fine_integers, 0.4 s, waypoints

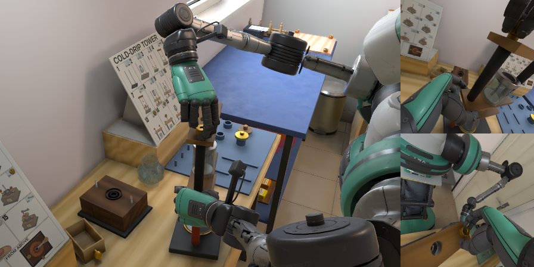R 422 113 1158, 0 1 -100, -78 63 1, 29, tips 15 25 124, 24 69 125, 6 68 125, -10 40 66, -21 39 59. L 420 117 983, 21 -82 -53, -97 -25 0, 35, tips 16 -11 125, 16 -77 125, 6 -45 62, -10 -43 56, -22 -42 51. Base. Camera 186 704 1565, 31 -78 -55, -92 -40 4
42217,11293,115794,-13586,28298,120,2863,1484,2484,12441,2354,6858,12540,572,6835,12534,-967,4038,6628,-2149,3944,5942,41965,11690,98268,18380,-14264,10167,3482,1604,-1135,12452,1620,-7742,12514,629,-4492,6239,-1005,-4325,5552,-2201,-4198,5108,0,0,0

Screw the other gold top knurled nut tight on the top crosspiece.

42082,11257,115744,-12958,28595,102,1790,1484,2984,12441,2354,6358,12540,672,6335,12534,-967,4039,6642,-2129,3946,5947,41960,11705,98310,18370,-14275,10180,2002,1839,-4431,11755,1871,-4471,11536,630,-4494,6231,-1034,-4268,5560,-2161,-4201,5123,2,0,0
